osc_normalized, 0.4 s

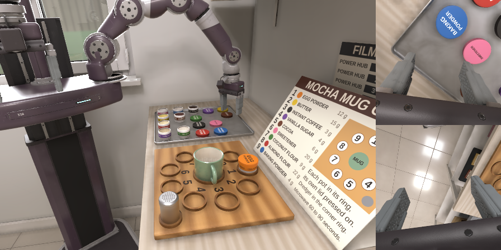R 345 -59 330, 0 0 -100, 0 100 0, 94. L 288 606 100, 0 4 -100, -100 -9 -1, 68. Base. Camera 893 -67 436, -74 54 -41, 61 79 -5

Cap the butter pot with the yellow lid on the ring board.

[-0.002, 0.000, 0.001, 0.000, 0.000, 0.000, -1.00, -0.466, 0.358, 0.001, 0.011, -0.006, 0.122, -0.39, 0.000, 0.000, 0.000]
